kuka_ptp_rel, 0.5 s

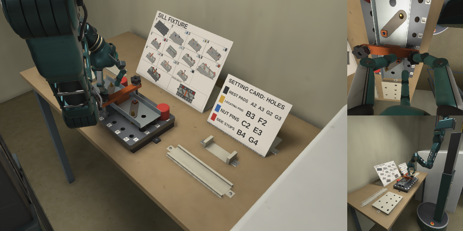R joints -70 14 114 -45 -112 -121, 271 311 175, 2 2 -100, -98 21 -2, 44, tips 0 -31 152, 26 15 152, -27 15 152. Torso joints 809. Base. Camera -11 -527 776, 42 63 -66, 84 -55 1

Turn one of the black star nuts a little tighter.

PTP_REL {A1 11.72, A2 10.96, A3 -17.78, A4 3.46, A5 6.50, A6 1.50}
GRIP(45.7)
